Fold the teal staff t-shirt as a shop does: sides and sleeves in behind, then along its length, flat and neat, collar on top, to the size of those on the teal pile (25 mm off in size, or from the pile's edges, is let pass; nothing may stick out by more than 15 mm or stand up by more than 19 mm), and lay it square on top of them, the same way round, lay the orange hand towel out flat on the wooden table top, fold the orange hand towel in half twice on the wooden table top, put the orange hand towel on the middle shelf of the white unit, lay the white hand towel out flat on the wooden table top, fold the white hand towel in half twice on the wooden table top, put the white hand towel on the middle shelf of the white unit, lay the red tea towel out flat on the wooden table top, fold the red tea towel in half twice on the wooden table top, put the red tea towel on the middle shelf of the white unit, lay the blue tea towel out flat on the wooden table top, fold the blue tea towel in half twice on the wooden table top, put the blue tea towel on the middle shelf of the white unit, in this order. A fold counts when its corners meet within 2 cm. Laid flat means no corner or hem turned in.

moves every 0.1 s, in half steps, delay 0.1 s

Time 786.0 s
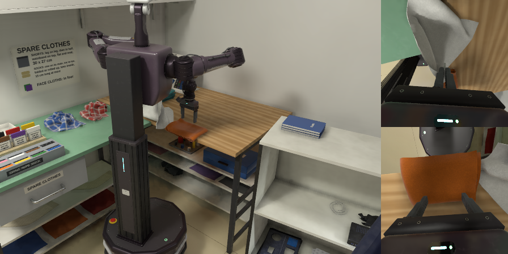C525 R507700691500600500423500564085e565596662 L452666731523597487583488555004e363591737

L501498501 B499500500
L503498503 B498500500
L503498503 B496501500
L504498504 B495501500
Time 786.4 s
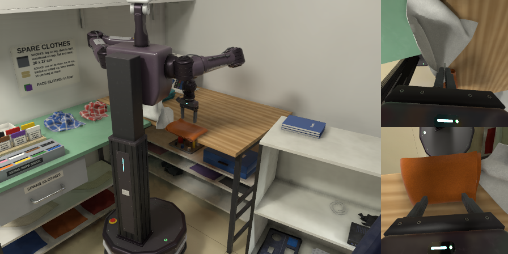C525 R507700690500600500423500564085e565596662 L453666732522597487583488555004e364591737

L502498506 B495501500
L505500509 B494501499
L508500512 B493501499
L508498512 B492501499
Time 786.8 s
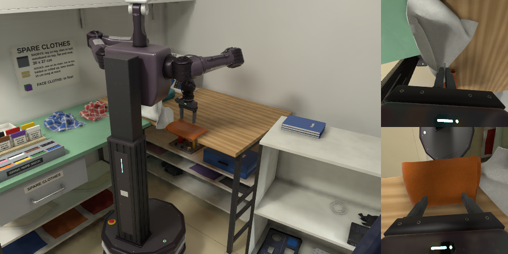C525 R505700688500600500423500564085e563596659 L453666732523597487583488555004e364591735

L508498512 B491501500
L510498515 B490501500
L509498516 B489502499
L510498518500498500500e515492505 B488502499
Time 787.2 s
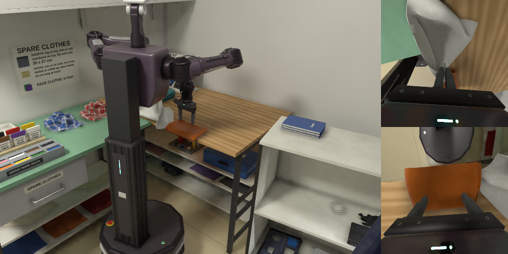C525 R503700683500600500423500564085e561596655 L453666732522597487583488554004e364591733

L512498519 B488502499
R500498497 L513498521 B487502500
L513500521 B487502499
L513500521 B486502499
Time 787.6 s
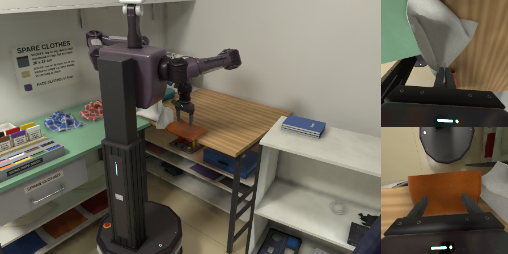C525 R500700679500600500423500564085e558596650 L453666732522597487583488555004e364589729

L514498522501498499500 B485502499
L516498524 B485502499
L514498525 B485502499
L515498526 B484503499
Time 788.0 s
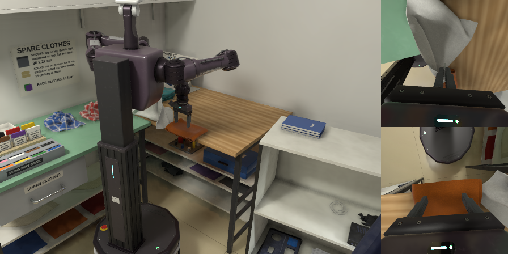C525 R497700673500600500423500564085e555596644 L453666732523597487583488555004e365589725

L515498526 B484503499
L515498526 B484503499
L515498526 B483502499
L515498526 B483502499
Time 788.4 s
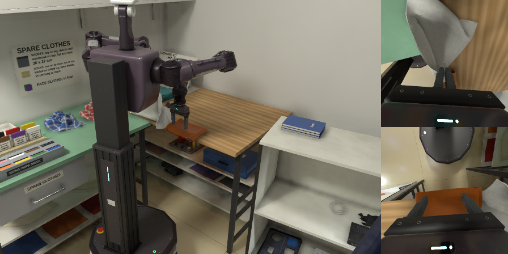C525 R493700667500600500424500564085e551596637 L453666732523597487583488555004e366589720

L517498525500498500500 B483502499
L518498527 B483503499
L517500528 B483503499
L513500526e528490502 B484503499
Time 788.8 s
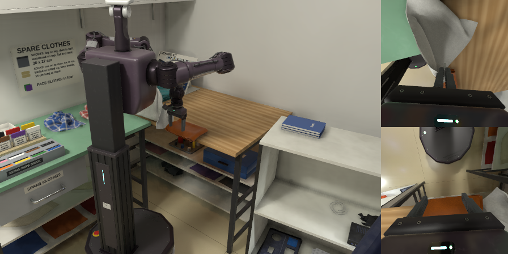C525 R488700659500600500424500565085e547596631 L453666732523597487583488555004e368589715

Re495494507 L513500526e531492502 B484502499
L515496526 B484502499
L516498524 B484502499
L516498524 B484503499
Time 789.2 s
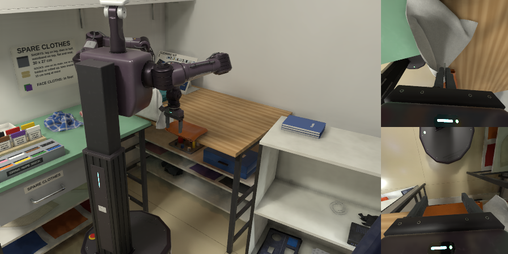C525 R485700654500600500424500565085e543595624 L453666732523597487583488555004e370587710

L516498524 B485503500
L513498523 B486502500
L510498523501498499500 B486502499
L513500521 B486502499
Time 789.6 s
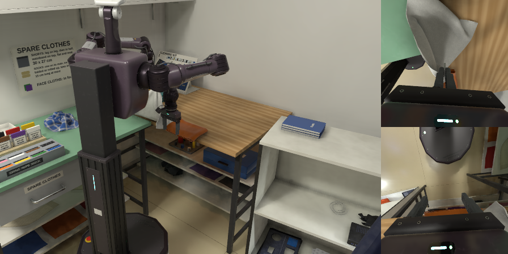C525 R481700649500600500424500565085e539596619 L453666732523597487583488555004e372587704

L512498519 B487502499
L510498518 B488502499
L510498518500498500500 B489502499
L509500516 B490501500
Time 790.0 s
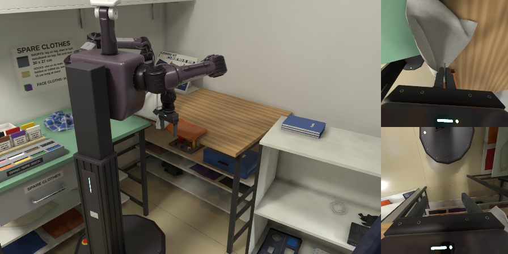C525 R478700643500600500424500565085e536596614 L453666732523597487583488555004e375587700

L508498515 B491501500
L508498512 B491501499
L506498510 B492501499
L505498509 B493501500
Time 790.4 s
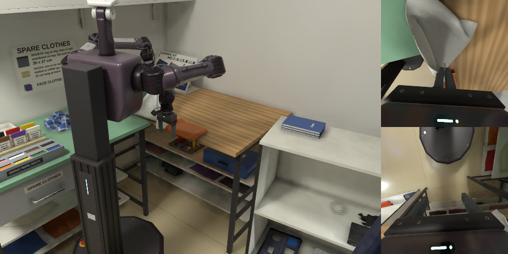C525 R476700640500600500424500565085e534596610 L453666732523597487583488555004e377588696

L505498509 B494501500
L504500507 B494501499
L501500504 B496501499
L501498501 B497501500
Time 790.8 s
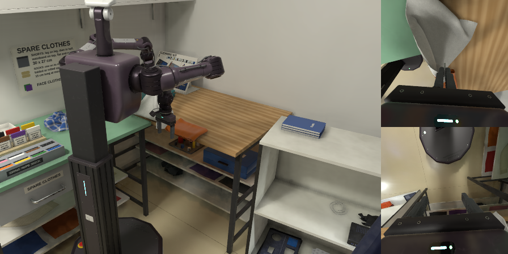C525 R475700638500600500424500566085e533596608 L453666732523597487583488555004e379588694

hold
B499500500
L497498500
L499498499
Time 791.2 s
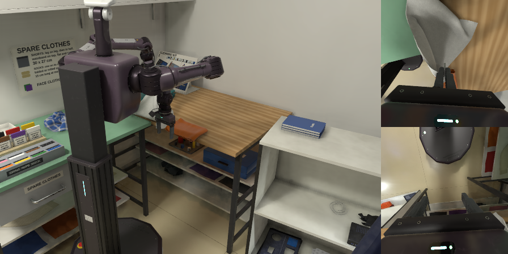C525 R475700638500600500424500565085e532596608 L453666732523597487583488555004e379588693

hold
hold
hold
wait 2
R500500503504504502500
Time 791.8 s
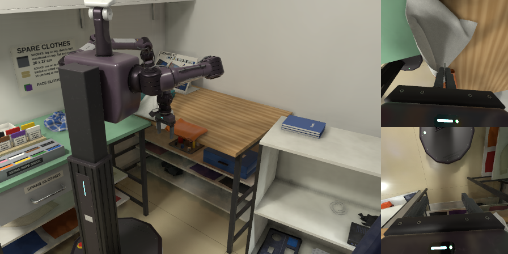C525 R475700638499600501425499566085e532596608 L453666732523597487583488555004e379588693

R501500507510508505497
R502502509517512507500
R503504513521516508500
R505506514522518510500
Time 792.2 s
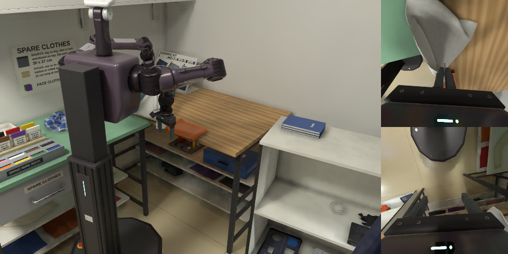C525 R476701640495599511431489571082e536598600 L453666732523597487583488555004e379588693

R503506516523518511497
R502504514523518511500
R502504514522518510500
R502506514522518510500e512528441
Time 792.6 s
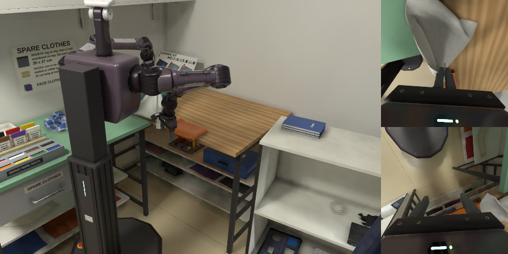C525 R477702644490595529443471577079e540602587 L453666732523597487583488555004e379588693

R502504514522518510497e510534435
R503504513522518510500
R503506513522518510500
R502506514522518510500e499526450
